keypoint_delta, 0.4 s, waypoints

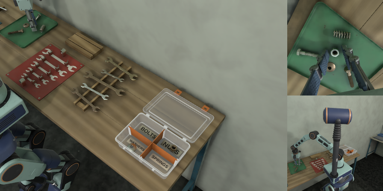R -573 1025 1277, 0 100 0, 22 0 -98, 38. Base. Camera 1851, 0 79 62, 100 0 0

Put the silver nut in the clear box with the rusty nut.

R500500500508500464492500536
